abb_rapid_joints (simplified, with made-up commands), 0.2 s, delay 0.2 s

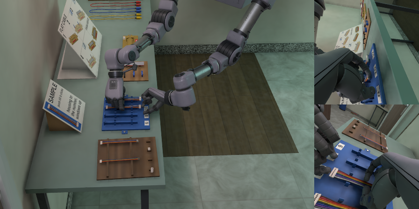R joints 49 -13 40 14 -61 -27, 687 -58 17, -10 9 -99, 83 55 -3, 3, tips 15 33 108, 22 57 110, 5 45 64, -12 42 58, -28 39 52. L joints 37 -5 59 59 -81 -131, 636 24 28, 56 -48 -67, 49 85 -19, 15, tips 15 -25 124, 22 -67 125, 5 -43 74, -11 -40 66, -27 -38 59. Torso joints 437. Base. Camera 1651 953 1146, -60 -50 -62, -65 76 1
T_ROB_R: MoveAbsJ [49.3,-12.9,40.2,13.5,-61.1,-26.6], v10, fine, tool0;
T_ROB_R: g_MoveTo 3.2;
T_ROB_R: Set_thumb [15.1,32.6,108.3];
T_ROB_R: Set_index [21.7,56.9,110.0];
T_ROB_R: Set_middle [5.0,44.6,64.4];
T_ROB_R: Set_ring [-11.6,41.7,57.6];
T_ROB_R: Set_little [-27.5,39.3,52.0];
T_ROB_L: MoveAbsJ [37.0,-5.3,58.9,59.3,-81.1,-131.0], v10, fine, tool0;
T_ROB_L: g_MoveTo 14.8;
T_ROB_L: Set_thumb [14.8,-25.2,123.8];
T_ROB_L: Set_index [22.2,-66.7,124.9];
T_ROB_L: Set_middle [5.0,-43.5,73.7];
T_ROB_L: Set_ring [-11.3,-40.2,65.6];
T_ROB_L: Set_little [-27.1,-37.7,59.5];
Set_torso [437.0];
Set_base [0.0,0.0,0.0];

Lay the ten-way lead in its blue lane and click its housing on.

T_ROB_R: MoveAbsJ [49.8,-12.7,39.2,13.8,-60.8,-26.9], v30, fine, tool0;
T_ROB_R: g_MoveTo 0.0;
T_ROB_R: Set_thumb [16.5,37.1,106.9];
T_ROB_R: Set_index [21.7,52.8,108.6];
T_ROB_R: Set_middle [5.0,44.7,64.4];
T_ROB_R: Set_ring [-11.4,41.0,58.3];
T_ROB_R: Set_little [-27.1,38.6,52.6];
T_ROB_L: MoveAbsJ [39.5,-6.2,55.1,59.1,-79.4,-132.0], v80, fine, tool0;
T_ROB_L: g_MoveTo 16.2;
T_ROB_L: Set_thumb [14.6,-25.0,123.8];
T_ROB_L: Set_index [22.1,-69.5,126.0];
T_ROB_L: Set_middle [5.0,-43.1,73.8];
T_ROB_L: Set_ring [-11.5,-40.2,65.7];
T_ROB_L: Set_little [-27.3,-37.7,58.7];
Set_base [-0.1,0.1,0.0];
